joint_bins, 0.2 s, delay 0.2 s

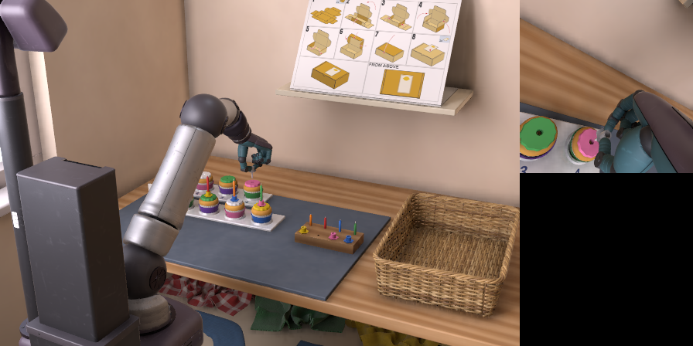R joints 4 43 31 67 -53 49 56, 725 112 97, 2 1 -100, 96 -27 2, 2, tips 18 34 107, 18 57 108, 7 44 69, -10 41 61, -21 40 55. Torso joints 521. Camera -892 -821 830, 81 46 -37, 49 -87 -2

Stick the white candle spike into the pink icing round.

127 129 126 130 127 125 130 0 128 128 128 128 128 128 128 128 128 128 128 128 128 128 128 128
